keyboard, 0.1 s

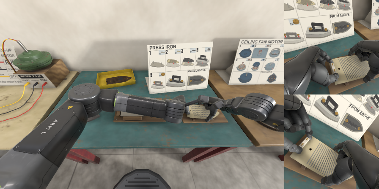R 336 454 293, -12 99 0, 0 0 100, 59, tips 14 -3 124, 15 99 125, 6 44 74, -10 40 66, -21 39 60. L 239 430 295, 61 79 1, 1 1 -100, 17, tips 16 -25 124, 15 -69 125, 6 -45 63, -10 -43 56, -22 -42 51. Base. Head 0 37. Camera 480, 0 73 68, 100 0 0

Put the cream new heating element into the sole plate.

R> r1 w1 x14 thumb 0 1 1 index -1 -2 0 little 1 0 -1 L> r1 x15
